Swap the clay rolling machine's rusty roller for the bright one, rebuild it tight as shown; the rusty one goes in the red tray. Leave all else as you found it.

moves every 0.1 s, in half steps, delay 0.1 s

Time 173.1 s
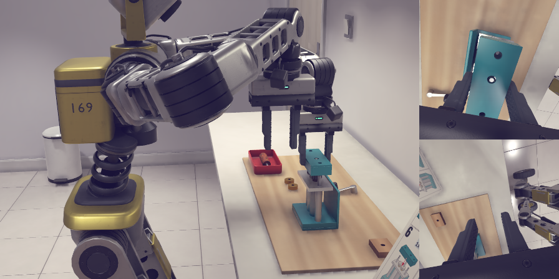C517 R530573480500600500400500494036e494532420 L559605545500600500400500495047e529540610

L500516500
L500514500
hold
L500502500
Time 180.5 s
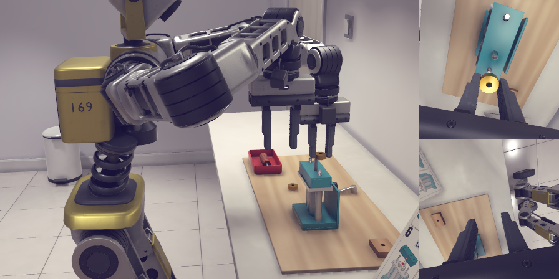C517 R530573480500600500400500494036e494532420 L560596534499600500599501512026e529534599

hold
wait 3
L500500502
hold
hold
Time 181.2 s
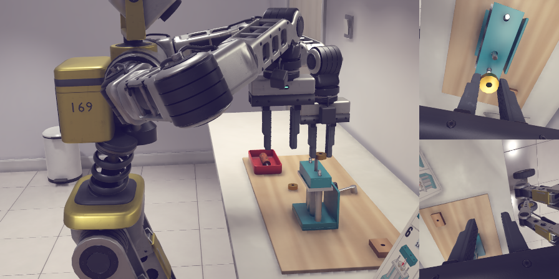C517 R530573480500600500400500494036e494532420 L560596534500600500599500512026e529534599

hold
L498516500
L498530500
L500530500500500498500
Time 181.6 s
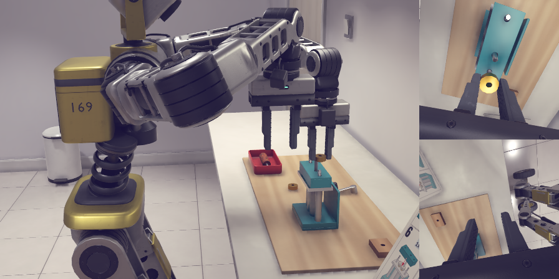C517 R530573480500600500400500494036e494532420 L560599534499600500599501512026e530535599

L500522500
L498516500
L500516500
L500514500
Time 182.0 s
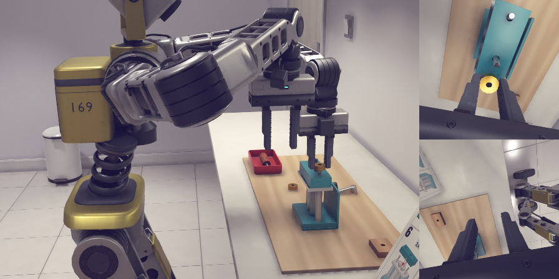C517 R530573480500600500400500494036e494532420 L560604534500600500599500512026e530538599

L500510500500508500500
L500506500500550500500
L500502500501592502500e501506496
L500502500501612502500
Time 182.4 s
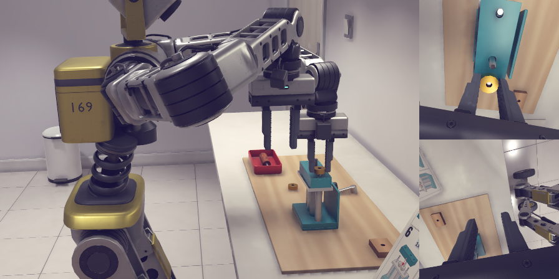C517 R530573480500600500400500494036e494532420 L560605534500600500597500476025e530539599

L500502500500618500500e500502502
L500502500500618502500
L500502500500616502500
L500502500500616502500
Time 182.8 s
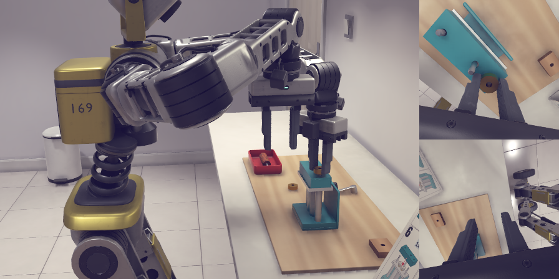C517 R530573480500600500400500494036e494532420 L560605534500600500543500410025e530541599

L500502500500618500500e500502502
L500502500500618500500
L500502500502618500500
L500502500500618500500e502508499
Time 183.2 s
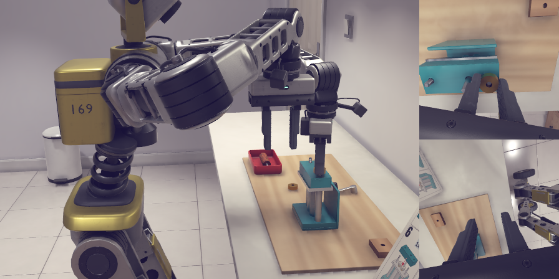C517 R530573480500600500400500494036e494533420 L560605534500600500468500405025e530542599

L500502500500616500500
L500502500502616500500
L500502500502618500500e501504496
L500502500500618500500
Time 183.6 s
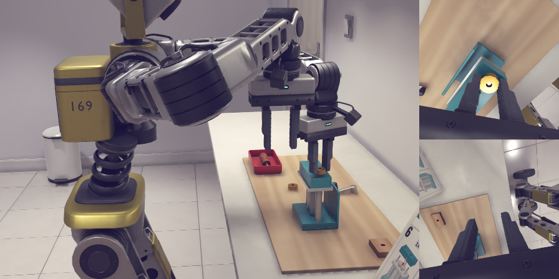C517 R530573480500600500400500494036e494531419 L560605534500600500403500476025e530543600

L500502500500618500500
L500502500502616500500e499502498
L500502500500616500500
L500502500500618500500e500500502
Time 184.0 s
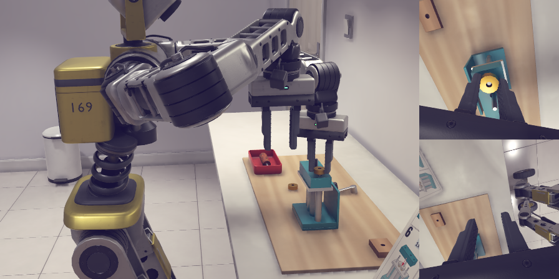C517 R530573480500600500400500494036e494533420 L560605534500600500420500560025e530544600

L500502500502618500500
L500502500502618500500
L500502500500616502500e500502502
L500502500500616502500
